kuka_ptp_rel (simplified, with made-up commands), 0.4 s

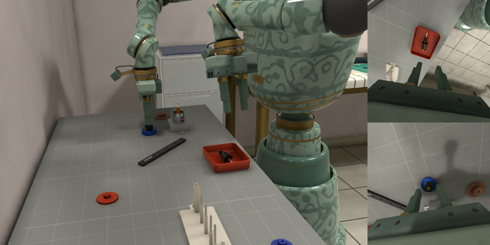R joints 100 4 -123 73 -98 69 -121, 517 -22 49, -1 0 -100, -20 -98 0, 39. L joints 86 53 -90 130 118 -127 32, 377 253 142, 0 26 -97, -100 1 0, 35. Torso joints 287. Base. Camera 778 968 399, -33 -88 -34, -93 36 -3

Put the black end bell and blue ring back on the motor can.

R: PTP_REL {A1 -2.33, A2 -0.76, A3 -0.57, A4 -2.21, A5 -0.43, A6 -1.22, A7 -0.22}
R: GRIP(35.8)
